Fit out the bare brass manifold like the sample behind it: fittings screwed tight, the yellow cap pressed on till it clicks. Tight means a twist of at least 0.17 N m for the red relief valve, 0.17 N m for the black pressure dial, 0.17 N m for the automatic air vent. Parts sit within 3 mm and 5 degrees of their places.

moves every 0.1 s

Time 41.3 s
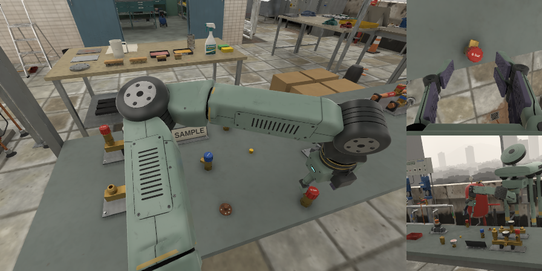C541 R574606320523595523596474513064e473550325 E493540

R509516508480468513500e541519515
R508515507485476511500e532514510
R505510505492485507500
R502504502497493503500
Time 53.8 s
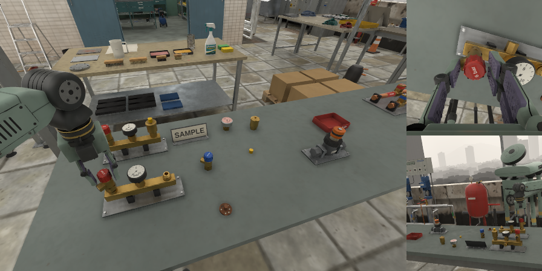C541 R431601324500600500579500561043e411549237 E493540

R500500500500445500500e500500500
R500500500500446500500e501498499
R500500500500446500500e500500500
R500500500500446500500e501498500
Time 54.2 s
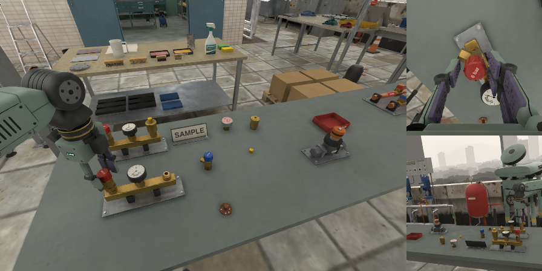C541 R431601325500600500510500600043e411549237 E493540

R500500500500447500476e501497500
R500500500500456500500e501498500
R500500500500467500500e497507501
R500500500500481500500
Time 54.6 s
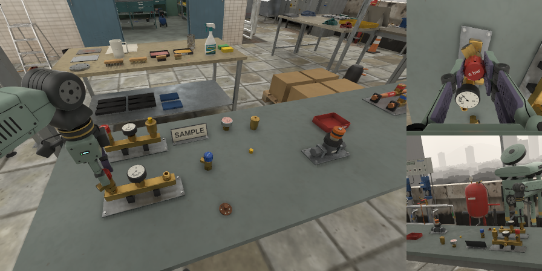C541 R431601325500600500452500588029e411549237 E493540

Re498505501
R500500500500499500500
hold
hold
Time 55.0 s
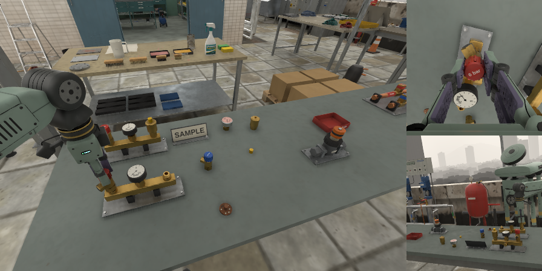C541 R431601325500600500450500587028e411550237 E493540

R500500500500508500500
R500500499500518500500
R500500499500533500500
R500500499500547500500
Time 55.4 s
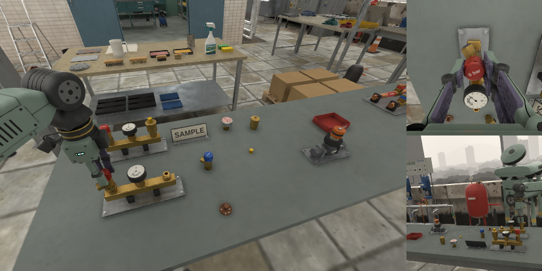C541 R431601324500600500484500599028e410553237 E493540

R500500499500554500500
R500500499500555500500e498507503
R500500499500553500500
R500500499500554500500e500501501
